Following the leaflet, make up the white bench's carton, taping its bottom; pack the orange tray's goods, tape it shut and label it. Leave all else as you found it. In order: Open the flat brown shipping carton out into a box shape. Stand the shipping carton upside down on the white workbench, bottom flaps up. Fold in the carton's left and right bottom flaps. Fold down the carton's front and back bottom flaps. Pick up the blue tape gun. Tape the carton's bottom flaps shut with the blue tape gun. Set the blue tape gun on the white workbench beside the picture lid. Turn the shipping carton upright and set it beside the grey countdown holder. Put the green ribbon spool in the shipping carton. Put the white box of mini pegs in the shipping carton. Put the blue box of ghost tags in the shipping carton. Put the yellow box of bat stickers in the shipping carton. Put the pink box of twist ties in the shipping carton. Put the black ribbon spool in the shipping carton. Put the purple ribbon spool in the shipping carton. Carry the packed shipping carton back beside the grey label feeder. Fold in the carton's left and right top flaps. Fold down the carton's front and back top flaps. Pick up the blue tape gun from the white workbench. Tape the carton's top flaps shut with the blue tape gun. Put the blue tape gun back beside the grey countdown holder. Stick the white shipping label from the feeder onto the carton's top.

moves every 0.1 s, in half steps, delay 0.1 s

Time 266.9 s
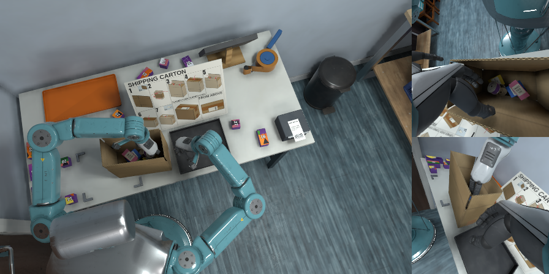C572 R470804323496596474422513562030t515525624i521571625m504570625e532789274 L428800333460585534429448547063t515493624i522415626m504414625e362740322

R476474504525476501500 L500410500e503464480
R485484502515484500500 L500444500
hold
hold
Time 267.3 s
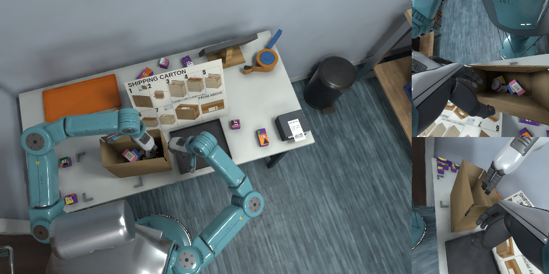C572 R466799324498599487414505551032t515523624i521571626m504571625e531788276 L428785333460586533429448547063t515493624i522415626m504414625e363733319

R500500500
hold
hold
Le500514508
Le500538521
